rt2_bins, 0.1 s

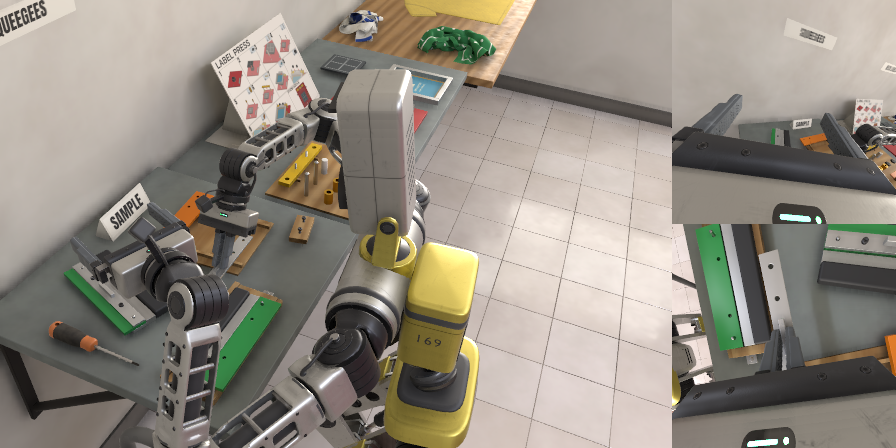R 390 -27 946, 4 46 -89, 100 -9 0, 7. L 399 258 1258, 86 -50 -7, -50 -87 2, 110. Base. Camera -77 853 1861, 19 -75 -63, -96 -29 5

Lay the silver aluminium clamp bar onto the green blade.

0 120 139 128 128 128 128 255 128 128 128 128 128 128 0 128 128 128
